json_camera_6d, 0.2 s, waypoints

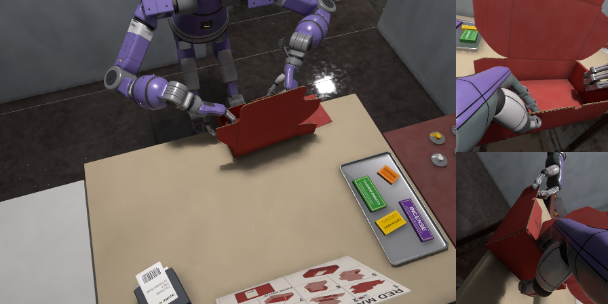R -21 -79 1257, 29 79 54, 93 -37 4, 45, tips 15 17 124, 21 77 126, 4 77 126, -13 77 122. L 162 -204 1311, -66 55 51, -34 -83 44, 1, tips 15 -35 125, 21 -50 124, 2 -51 125, -13 -51 121. Base. Camera 1889, -2 -52 -86
{"right": {"position": [-0.021, -0.079, 1.257], "rotation": [-0.232, -0.489, 0.841, 0.927, -0.372, 0.039], "gripper": 0.045, "thumb": [0.015, 0.017, 0.124], "index": [0.021, 0.077, 0.126], "middle": [0.004, 0.077, 0.126], "ring": [-0.013, 0.077, 0.122]}, "left": {"position": [0.162, -0.204, 1.311], "rotation": [-0.666, -0.119, -0.737, -0.342, -0.829, 0.443], "gripper": 0.001, "thumb": [0.015, -0.035, 0.125], "index": [0.021, -0.050, 0.124], "middle": [0.002, -0.051, 0.125], "ring": [-0.013, -0.051, 0.121]}, "base": [0.000, 0.000, 0.000]}

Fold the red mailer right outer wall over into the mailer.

{"right": {"position": [-0.027, -0.103, 1.239], "rotation": [-0.238, -0.502, 0.831, 0.929, -0.367, 0.044], "gripper": 0.057, "thumb": [0.015, 0.009, 0.125], "index": [0.021, 0.085, 0.126], "middle": [0.004, 0.085, 0.126], "ring": [-0.013, 0.086, 0.122]}, "left": {"position": [0.163, -0.205, 1.311], "rotation": [-0.666, -0.117, -0.737, -0.343, -0.829, 0.442], "gripper": 0.004, "thumb": [0.015, -0.033, 0.125], "index": [0.022, -0.052, 0.124], "middle": [0.002, -0.053, 0.125], "ring": [-0.013, -0.054, 0.121]}, "base": [0.000, 0.000, 0.000]}
